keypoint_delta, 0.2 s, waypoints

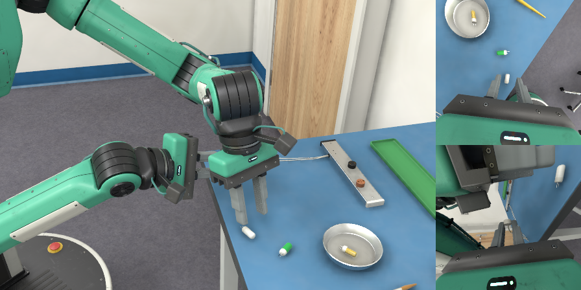R 14 525 702, 86 27 43, -10 92 -37, 16. L 59 549 598, 16 96 -21, -80 0 -59, 34. Camera 610, 0 57 82, 100 0 0

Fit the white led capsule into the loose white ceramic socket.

R500500500500506497501495502 L499512501497499499497500498
